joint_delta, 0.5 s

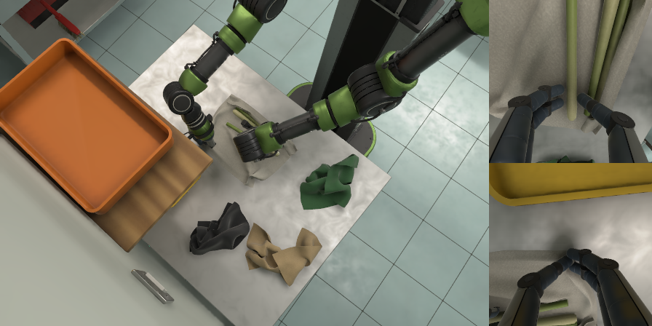R joints 6 7 64 39 -78 73, 472 -198 842, 0 -3 -100, 0 -100 3, 0, tips 0 -6 145, 12 3 146, -12 4 147. L joints -34 16 49 25 -102 34, 357 -31 841, -7 -1 -100, -100 -4 7, 18, tips 0 18 145, 12 -18 147, -12 -17 147. Torso joints 842. Base. Camera 729 210 2141, -21 -19 -96, -66 75 0

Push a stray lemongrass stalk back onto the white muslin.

Rt500525485i500481490m500480489 L496493506503502503482t500494498i500506499m500507499 B500500500
